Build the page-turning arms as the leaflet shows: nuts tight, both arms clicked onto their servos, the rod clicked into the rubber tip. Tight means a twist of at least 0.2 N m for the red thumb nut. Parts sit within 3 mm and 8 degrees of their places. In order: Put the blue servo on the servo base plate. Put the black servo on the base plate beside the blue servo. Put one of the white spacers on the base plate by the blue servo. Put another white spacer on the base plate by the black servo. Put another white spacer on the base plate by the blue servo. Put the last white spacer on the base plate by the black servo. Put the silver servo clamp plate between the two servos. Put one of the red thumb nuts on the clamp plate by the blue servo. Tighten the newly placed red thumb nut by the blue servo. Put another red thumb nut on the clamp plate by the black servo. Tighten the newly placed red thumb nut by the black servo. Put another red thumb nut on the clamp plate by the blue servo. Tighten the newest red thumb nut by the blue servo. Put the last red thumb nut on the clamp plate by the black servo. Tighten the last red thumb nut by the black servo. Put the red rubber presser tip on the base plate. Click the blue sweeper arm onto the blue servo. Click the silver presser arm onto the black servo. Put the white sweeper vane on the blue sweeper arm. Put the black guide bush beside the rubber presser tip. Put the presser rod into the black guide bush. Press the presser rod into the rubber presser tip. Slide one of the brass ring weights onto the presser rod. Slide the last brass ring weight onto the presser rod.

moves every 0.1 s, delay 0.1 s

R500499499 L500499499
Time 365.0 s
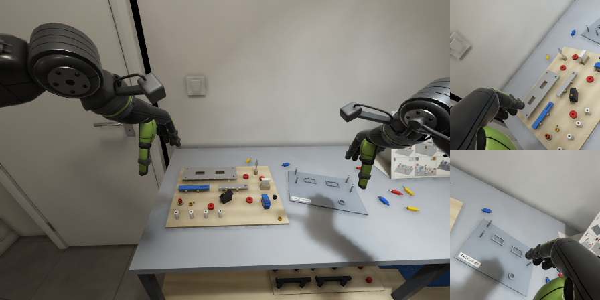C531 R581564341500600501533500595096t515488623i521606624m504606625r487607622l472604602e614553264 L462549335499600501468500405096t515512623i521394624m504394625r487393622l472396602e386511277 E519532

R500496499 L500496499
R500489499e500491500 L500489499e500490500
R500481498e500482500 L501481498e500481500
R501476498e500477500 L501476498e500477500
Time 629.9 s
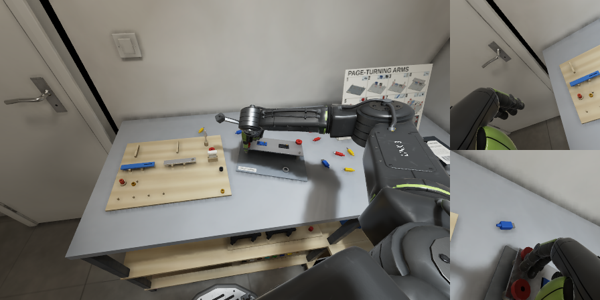C545 R521622385500600499530501595045t515520624i523581625m506579625r490541564l478540558e581554329 L400543286499600500539500408096t515512623i521394624m504394625r487393622l472396602e383505193 E477546

R500500499i501493500m500497500
Ri501493500m500497500r500499501l500499501
Ri500496500m500497500
Ri500497500
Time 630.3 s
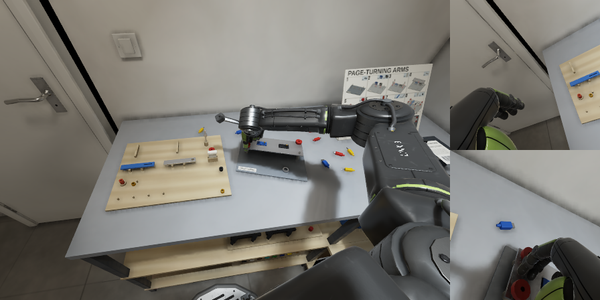C545 R521622385500600499530501595040t515520624i524574625m506576625r490540566l478539560e580554329 L400542286499600500539500408096t515512623i521394624m504394625r487393622l472396602e383505193 E477546

Ri500497500
R500500499500500500500
hold
R500500499500497500500i500499500m500499500
R500500499500485500500
R501500499500474500500i500501500
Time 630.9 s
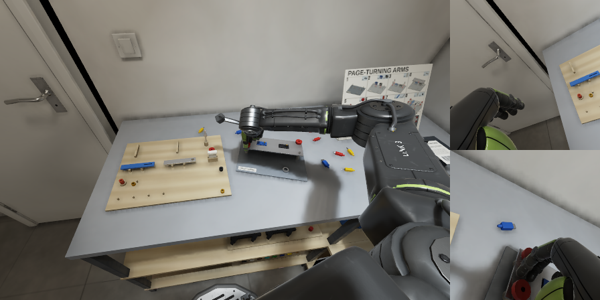C545 R520622385500600500526500597038t515520624i524572625m506574625r490540566l478539560e581554329 L400543286499600500540500408096t515512623i521394624m504394625r487393622l472396602e383505193 E477546

R501500499500480500500
hold
Ri500501500
Rm500501500
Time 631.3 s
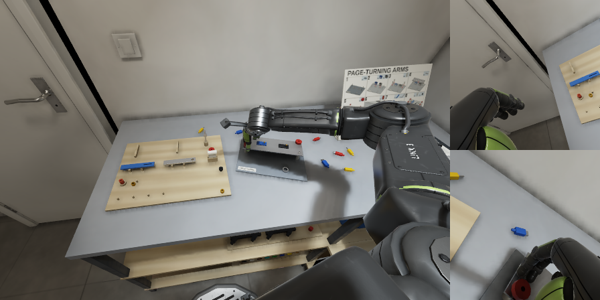C545 R520622386500600500504500600037t515520624i524573625m506573625r490540566l478539560e585554327 L400542286499600500539500408096t515512623i521394624m504394625r487393622l472396602e382505193 E477546

hold
R501499500499500501500
R501499501t500504500i500496500m500496500
R501499501500500501500
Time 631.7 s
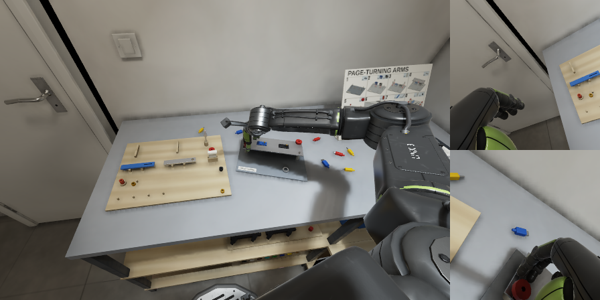C545 R521622386499600499503501600038t515520624i524573625m506573625r490540566l478539560e586554326 L400543286499600500539500408096t515512623i521394624m504394625r487393622l472396602e383505193 E477546

Ri500495500m500496500
Rt500504500i500495500m500496500
Ri500495500m500496500
Rt500503500i500495500m500496500
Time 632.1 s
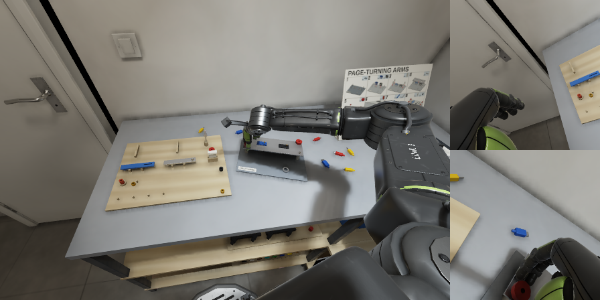C545 R521622386499600499503501600026t515525624i524566625m506567625r490540566l478539560e586554326 L400542286499600500539500408096t515512623i521394624m504394625r487393622l472396602e383505193 E477546

Rt500503500i500495500m500496500
Rt500503500i500495500m500496500
Rt500504500i500500499m500496500
R500500499t501500500i500498499m501500500
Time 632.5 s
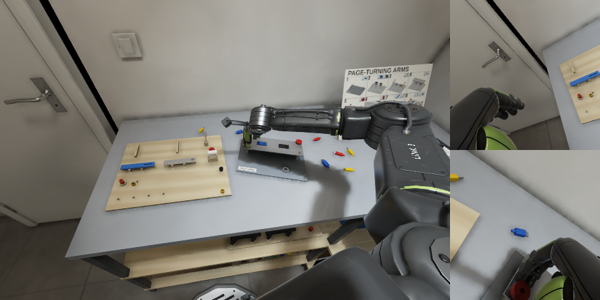C545 R521622386499600499503501600020t515528624i524563626m506563625r490540566l478539560e586554326 L400542286499600500539500408096t515512623i521394624m504394625r487393622l472396602e383505192 E477546

Rt501511497i499493498m500495498r500500499l501500499
Rt502523492i498486496m499490495r500500497l501500497
Rt503531487i497483494m499485493
Rt504530488r500500497l501500497
Ri497483494r500500497l501501497
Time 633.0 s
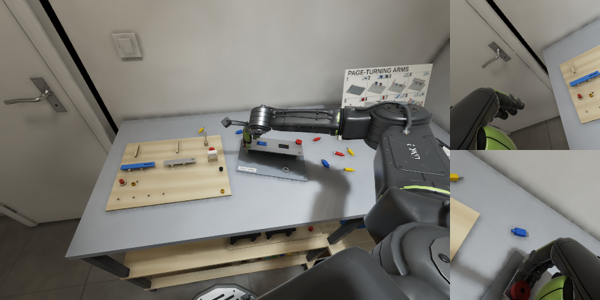C545 R521622386499600499503501600017t514530624i524562625m506562624r490540564l479539557e586554326 L400542286499600500539500408096t515512623i521394624m504394625r487393622l472396602e383505193 E477546

R500499499500504500500t504522493i498487496m499489496
R500499499500509500500t504520493i498488496m499490496r500500497l500500498
R500499499500513500500t505522493i498487496r500501497l500500498
R500499498499515500500t506526490i497486495m499488494l500500498
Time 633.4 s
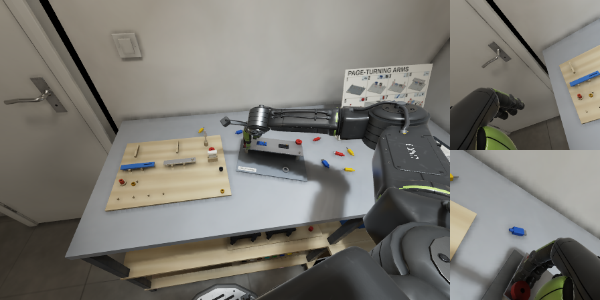C545 R521622386498600500510501600017t513530624i524562625m506562625r490540560l479540554e585554327 L400542286499600500539500408096t515512623i521394624m504394625r487393622l472396602e383505193 E477546

R500500498499514500500t506529489i497485495m499486494r500501498l500501498e488500506
R500500498500511499500t507530488i497484494m499484493r500501498
R501499498500506499500l500501499
Rt506528488m499483492r500501499l500501499
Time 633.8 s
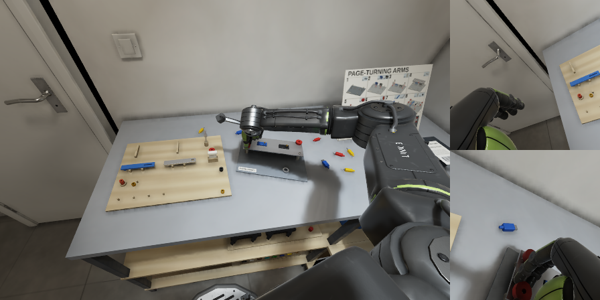C545 R520623386498600500529501596016t514531624i524560625m506563625r490541558l479540552e581555329 L400543286499600500540500408096t515512623i521394624m504394625r487393622l472396602e383505192 E477546

hold
hold
R502500498500504500500r499501499
R502500498500508500500
R502499498499512500500
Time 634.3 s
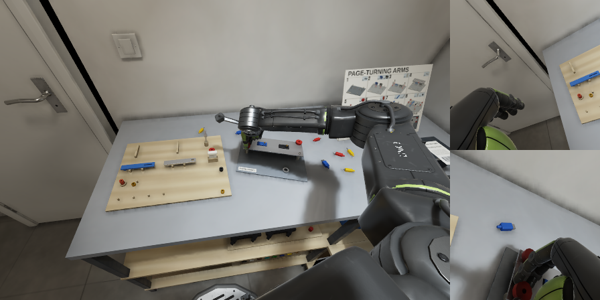C545 R520622386499600500532501595015t514532623i524560625m505564625r490542556l478541551e580555329 L400543286499600500539500408096t515512623i521394624m504394625r487393622l472396602e383505192 E477546

R501500498499514500500
R501500498500512500500
R501499498500510500500
R501499498499506499500
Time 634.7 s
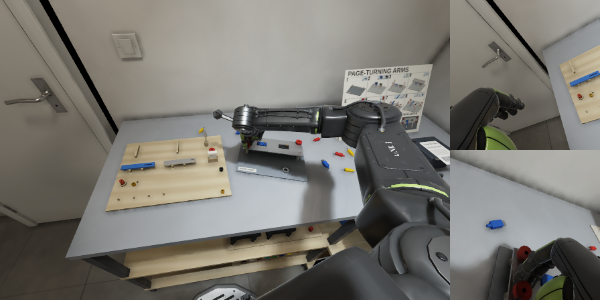C545 R520623386498600500548501588014t512532623i525560625m504563625r489542556l478541551e576556331 L400543286499600500540500408096t515512623i521394624m504394625r487393622l472396602e383505192 E477546

hold
Rt510526489m501482492r500501500
hold
Rt508520493i497488496m501486494
Rt502507498i499496499m500495498r500499500
Rt499499500i500501500m499501500
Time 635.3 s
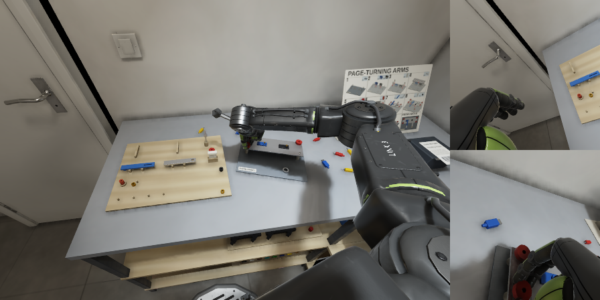C545 R520622385499600500553501585014t512532623i525560625m506564625r490543556l478541551e575556331 L400543286499600500539500408096t515512623i521394624m504394625r487393622l472396602e383505192 E477546

Rt499497500i500503500m499503500
Rt500495500i500505500m499504500
R502500499t502488500i499513499m500511499r500499502l500500503
Rt503490501i498514500m501511500r500499506l500499503
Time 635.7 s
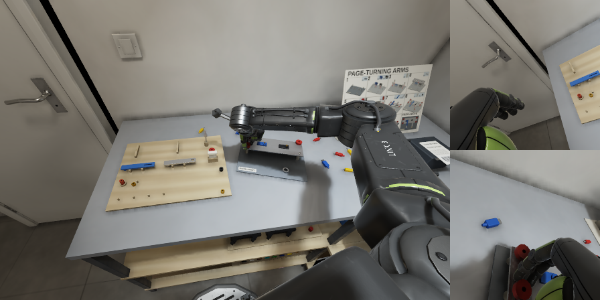C545 R520622385499600499553501585023t511528623i526565625m504568625r490542556l478541551e575556331 L400543286499600500539500408096t515512623i521394624m504394625r487393622l472396602e383505192 E477546

Ri498513499m501508500r500499506l501498506
Rt502498501i497508500m502504500r500499503
Rr500500502l500500503
Ri500497500r500500502l500500502
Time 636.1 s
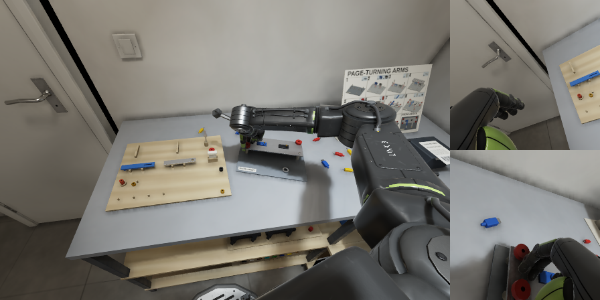C545 R520623385499600499553501585043t514520624i523579625m506577625r490540562l479539557e575556331 L400543286499600500539500408096t515512623i521394624m504394625r487393622l472396602e383505193 E477546

Ri501494501m501500501r500500502
R500499500500499501500i501494501r500500502
R500499500500491501500i501495501r500500502l501500501e506497498
R500500499500482500500m500499500
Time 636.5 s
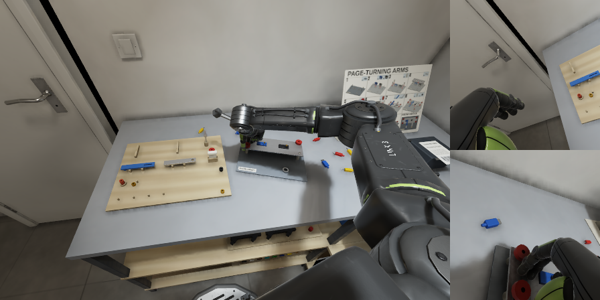C545 R520622386499600499551501586041t515520624i523575626m507577625r490540565l478539559e575556331 L400543286499600500540500408096t515512623i521394624m504394625r487393622l472396602e383505193 E477546

R501500499500474500500
R501500499500470501500i500499499m500499500
R502500499500472501500m499497500e521494490
R500500500500477501500
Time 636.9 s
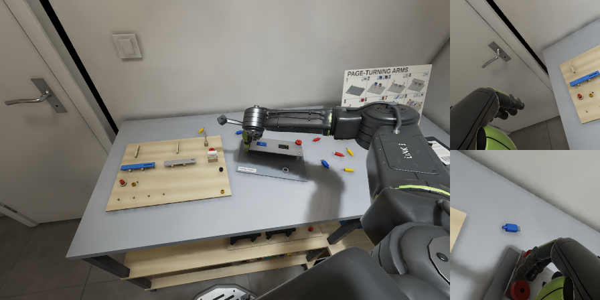C545 R521622386499600499515501599039t515520624i524572625m506575625r490540566l479539559e583555328 L400543286499600500539500408096t515512623i521394624m504394625r487393622l472396602e382505193 E477546

R497500500500487501500i500502500
R496500499500495501500
R499500500m501501500
Rm501502500
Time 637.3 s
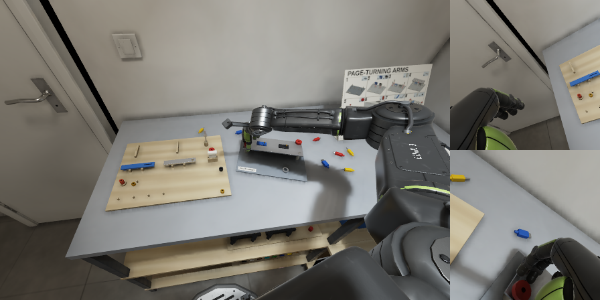C545 R520622386499600500498500600038t515520624i524573625m506572625r490540566l479539559e587553326 L400543286499600500539500408096t515512623i521394624m504394625r487393622l472396602e383505193 E477546

hold
R501499500m501503501
R501499500t500505500i500496500m501497501
R501499500m500497501
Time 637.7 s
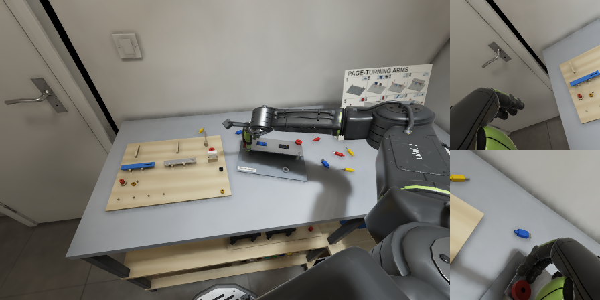C545 R521622386499600500498500600037t515520624i524573625m507572625r490540566l479539559e587554326 L400543286499600500539500408096t515512623i521394624m504394625r487393622l472396602e382505193 E477546

Rt500505500i500496500m500495500
Rt500505500i500496500m499495500
Rt500505500i500496500m500495500
Rt500505500i500496500m500495500
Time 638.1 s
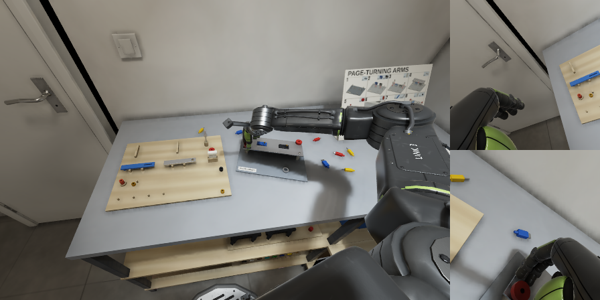C545 R521622386499600500498500600025t515526625i524568625m506566625r490540566l479539559e587553326 L400543286499600500539500408096t515512623i521394624m504394625r487393622l472396602e383505193 E477546

Rt500505500i500496500m500495500
Rt500499500i500496500m500499500
Ri500496500
Rt501507498i499498499m500497498
Rt502520494i498493497m499491496r500500498l500500498
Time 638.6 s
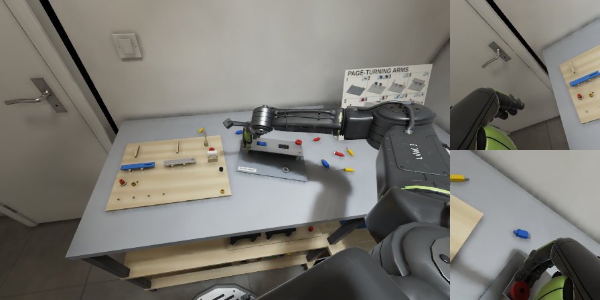C545 R521622386499600499498500600020t515528625i524563625m507563625r490540566l479539559e587553326 L400543286499600500539500408096t515512623i521394624m504394625r487393622l472396602e382505192 E477546

Rt502526491i498490496m499488495r500500497
Ri499489497l501500497
Rt503523492r500500497
R500499500500501500500t503523492i498488496m500488495r500500497l501500498
R500499500500505499500t504524491l500500498
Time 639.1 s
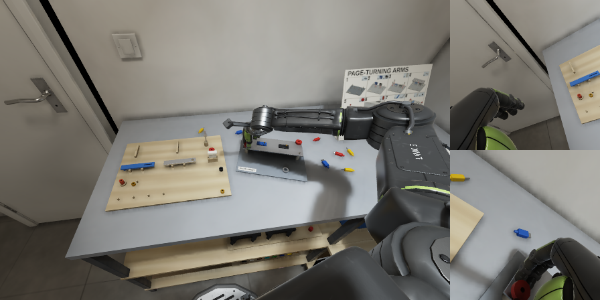C545 R521622386499600499498501600016t514531624i524563625m506562625r490540563l479539557e587553326 L400543286499600500539500408096t515512623i521394624m504394625r487393622l472396602e382505193 E477546

R500499499500509499500t504525491r500500497l500500498
R500499499500512500500t504526490m499488495l500500498
R500499499500515500500t505529489i498487496m499486494r500501497l500501498
R500499499500514500500t507532487i498486495m498484493l500501498
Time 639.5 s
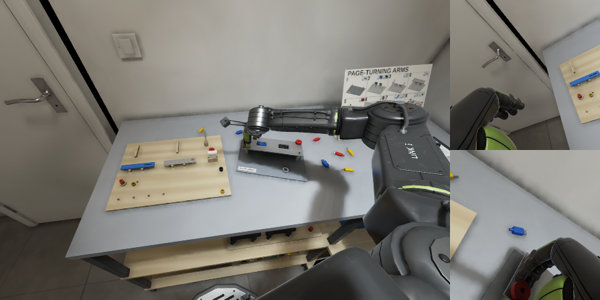C545 R521622386499600499513501599016t512531624i524562625m507562625r490540559l479540554e584554328 L400543286499600500539500408096t515512623i521394624m504394625r487393622l472396602e383505193 E477546

R501499499500511500500r500501498l500501498
R501499498500506500500t511532487i498488495r500501498
Rm500483492l500501499
R501499499
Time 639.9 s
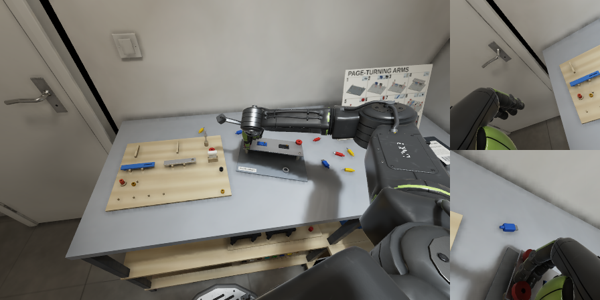C545 R521622386499600500526501597015t509532624i524561624m505562625r490541557l478541552e582555328 L400543286499600500540500408096t515512623i521394624m504394625r487393622l472396602e383505192 E477546

Rt512531487i497487495r499502499
R500499499500501500500
R500499499500504500500
R500499499500508500500
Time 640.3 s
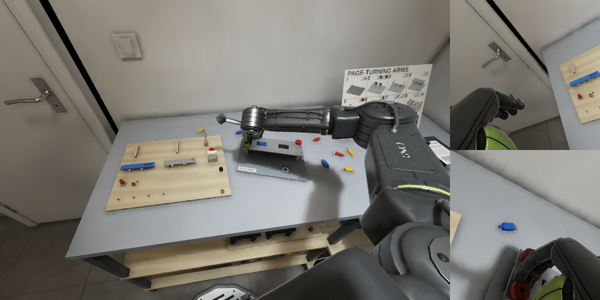C545 R521622386499600500526501597015t511532624i525562624m506562625r490543556l478542551e582555328 L400543286499600500539500408096t515512623i521394624m504394625r487393622l472396602e382505192 E477546

R500499499499512500500
R499499499499514500500t513531486i496486495
R499499499500513500500
R500499499500510500500e491498504
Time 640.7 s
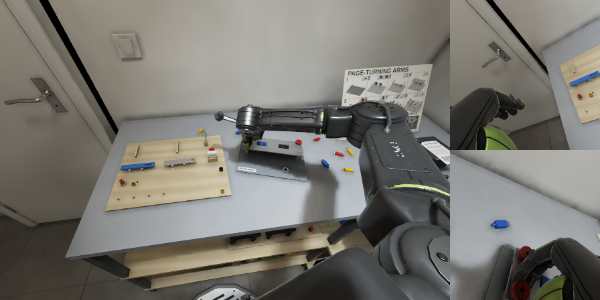C545 R521622386499600499540501591015t510532624i525562625m506562625r490543556l478542551e578556330 L400543286499600500540500408096t515512623i521394624m504394625r487393622l472396602e382505193 E477546

R500499499
R501499499500502500500
hold
hold
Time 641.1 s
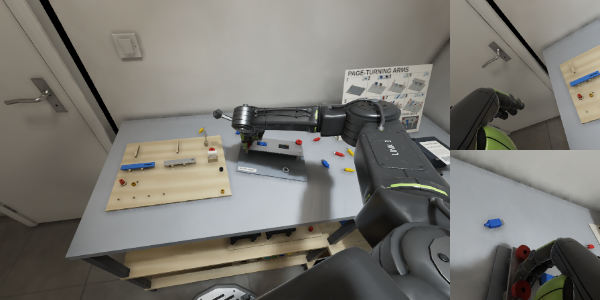C545 R520622386499600499548501588015t514532624i524562625m506563625r490543556l478542551e576555331 L400543286499600500540500408096t515512623i521394624m504394625r487393622l472396602e383505192 E477546

hold
Rt508523491i497489496m499486494
Rt503508498i499496499m500495498
Rt500499500i500501500m500501500
Rt500497500i500503500m501503500
Rt500495500i500505500m500505500
Rt501488500i500512500m500511500r500498504l500499502
Rt501490500i500513500m500512500l501498505
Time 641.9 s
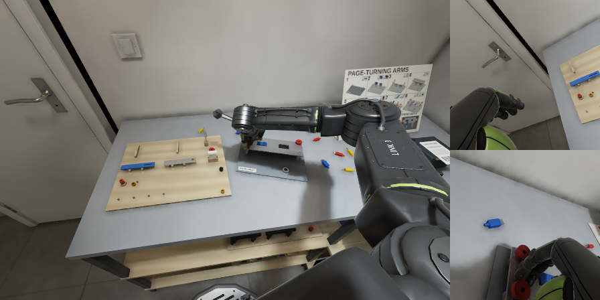C545 R521622386499600499549501587022t514529624i525566625m506566625r490543556l478542551e576555331 L400543286499600500539500408096t515512623i521394624m504394625r487393622l472396602e383505192 E477546

Rt501494500i499507500m500510499r500498507l500499504
Ri499500500m500506499r500500504
Rm500502500r500500502l501499503
Rm500497501r500500502
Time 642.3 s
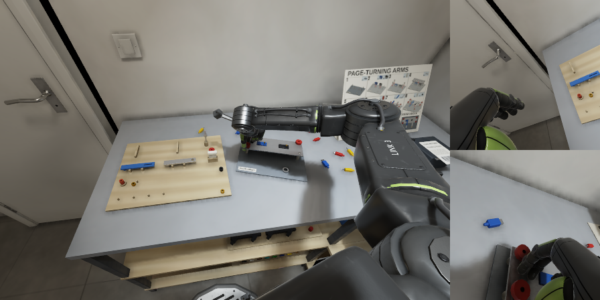C545 R521622386499600499549501587042t515520624i524576625m506578624r490541562l478540555e576555331 L400543286499600500539500408096t515512623i521394624m504394625r487393622l472396602e383505192 E477546

R500499499i500498500m500495501l501499503
R499499500500499500500r500500502
R499500500500492500500m500497500r500500502
R501499499500483500500m500498500l500500501
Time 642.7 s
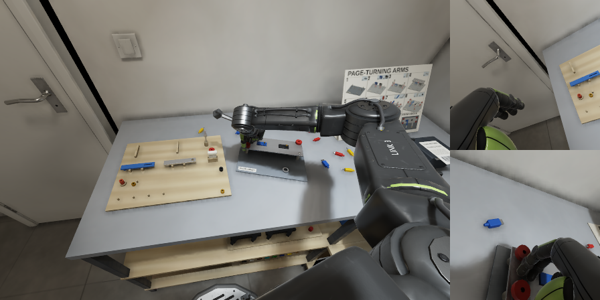C545 R520622386499600499548501588039t515520624i524573625m506575625r490541564l479539559e576555331 L400543286499600500540500408096t515512623i521394624m504394625r487393622l472396602e383505193 E477546

R502499499500474501500i500501500
R502499500500469501500r500499501
R502499499501472501500m500501500
R501499499501478501500
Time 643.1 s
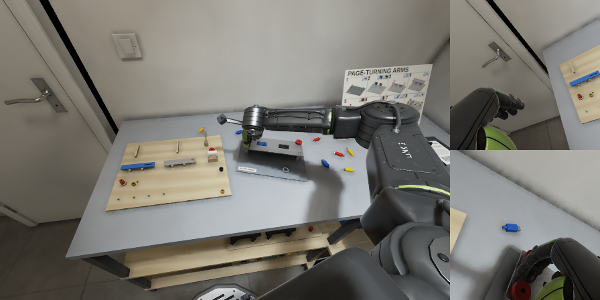C545 R521622386499600499515501599038t515520624i524574625m506572625r490541566l478539559e584555328 L400543286499600500539500408096t515512623i521394624m504394625r487393622l472396602e383505193 E477546

R500499500500488500500
R500499500500496500500m501503501
Rm501504501e499496501
hold
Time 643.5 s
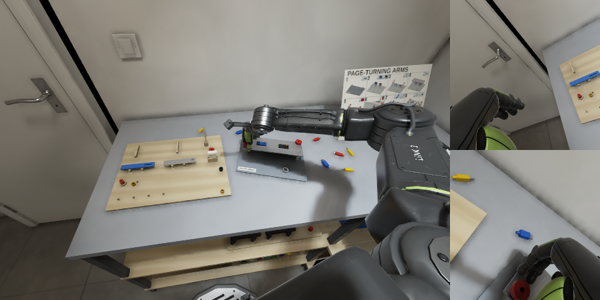C545 R521622386499600500494500600038t515520624i524574625m506572625r490540566l478539559e588554325 L400543286499600500539500408096t515512623i521394624m504394625r487393622l472396602e382505193 E477546

Rm501505501
hold
Rm501505501
Rt500505500i500496500m500497500
Rm500496500
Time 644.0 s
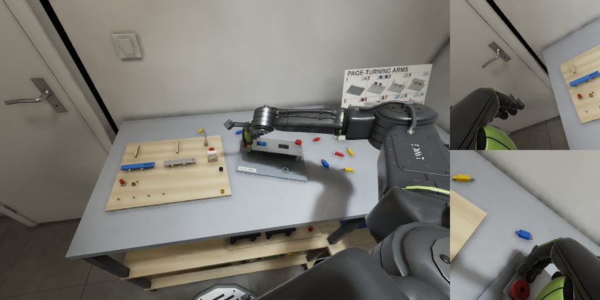C545 R521622386499600500494500600038t515520624i524574625m507573625r490540566l478539559e588553326 L400543286499600500539500408096t515512623i521394624m504394625r487393622l472396602e382505193 E477546

Ri500496500m500495500
R500500500t500504500i500496500m500495500
Ri500496500m500495500
Rt500503500i500496500m500495500
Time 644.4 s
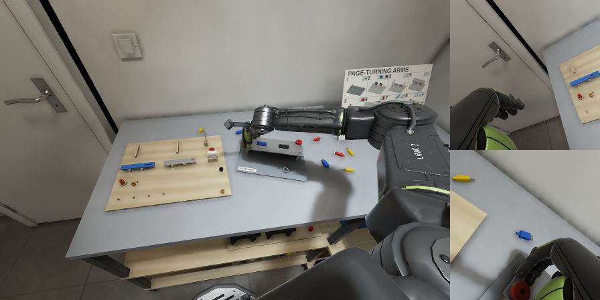C545 R521622386499600500494500600027t515525624i524569625m507567625r490540566l478539559e588553325 L400543286499600500539500408096t515512623i521394624m504394625r487393622l472396602e383505193 E477546

Rt500504500i500496500m500495500
Rt500504500i500496500m500495500
Rt500501500i500496500m500501500
Rt500499500i500496500m500501500
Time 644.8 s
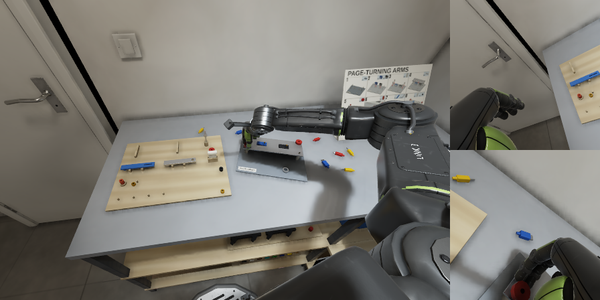C545 R521622386499600500494500600020t515528625i524564625m507563626r490540566l478539559e587553325 L400543286499600500539500408096t515512623i521394624m504394625r487393622l472396602e382505193 E477546

Rt500506499i499498500m499497499
Rt501518495i498493498m499490497r500501498l501501498
Rt503529489i498487495m499485494r500500497
Rt504532487i498484494m499484493l501500497
Ri498484494r500500497l501500497
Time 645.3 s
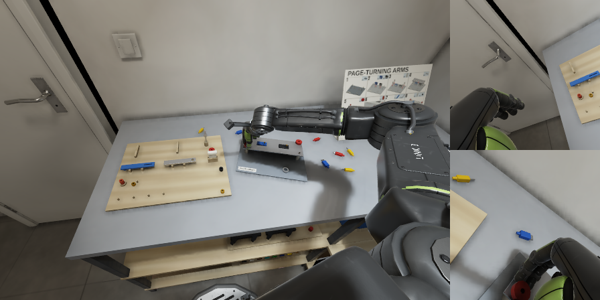C545 R521622386499600500494500600017t514530624i523563625m506562625r490540565l479540558e588553325 L400543286499600500539500408096t515512623i521394624m504394625r487393622l472396602e383505193 E477546

R500499499r500500497
R500499499500501500500r500500497l500500498
R500499499500505500500r500500497l500500498
R500499499500509500500
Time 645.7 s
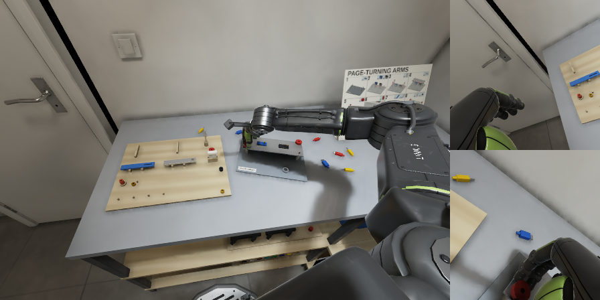C545 R521622386499600500494500600016t514531624i524562625m505561625r490540561l479540555e587553326 L400543286499600500539500408096t515512623i521394624m504394625r487393622l472396602e382505193 E477546

R500499499500512500500r500501497l500501498
R500499499500515500500
R500499498500514500500
R500499498500511500500t509531487m500484492r500501498l500501499
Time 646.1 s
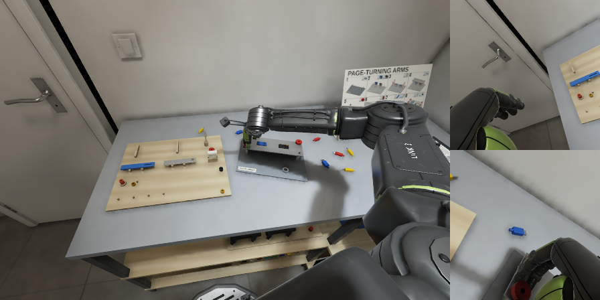C545 R520622386499600500511500599015t511531624i524561625m505561625r490541558l479540553e584554327 L400543286499600500540500408096t515512623i521394624m504394625r487393622l472396602e383505193 E477546

R501499499499506500500
hold
R501499498500501500500t512530488m500482492r500501499l500501499
hold
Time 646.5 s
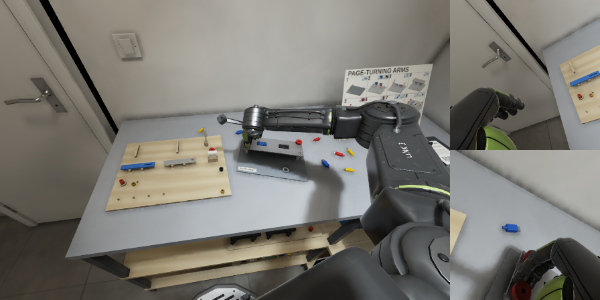C545 R520622386499600499521501598015t510531624i525561625m505562625r490541556l478541552e583555328 L400543286499600500540500408096t515512623i521394624m504394625r487393622l472396602e383505192 E477546

hold
R501499498500504500500
R500499498500508500500t513531487r499501500
R500499499499512500500
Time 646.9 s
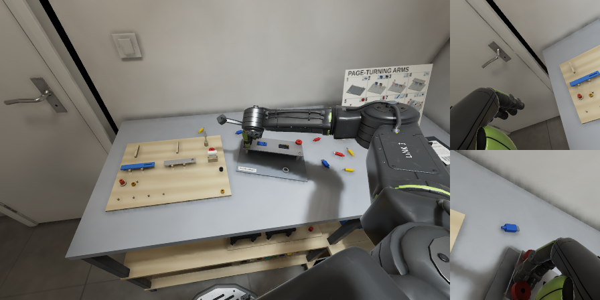C545 R521622386499600500523500597015t510531624i525561625m504562625r490542556l478542551e582555328 L400543286499600500539500408096t515512623i521394624m504394625r487393622l472396602e383505192 E477546

R499499499499514500500i496484493m501485492
R499499499500512500500
R499499499500510500500
R499499499500506500500
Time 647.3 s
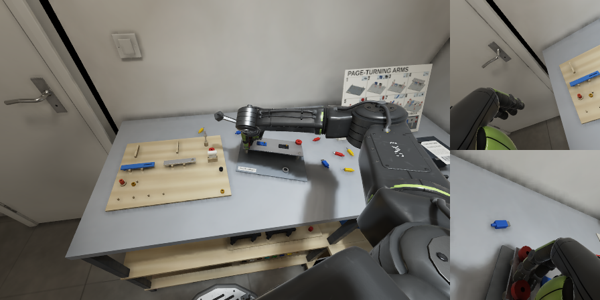C545 R521622386499600499540501592014t511532624i525561625m504560625r490543556l478542551e578556330 L400543286499600500540500408096t515512623i521394624m504394625r487393622l472396602e383505192 E477546

hold
hold
Rt505515495i497492497m501491496
Rt499500500i500499500m500499500
Rt500498500i500502500m500502500
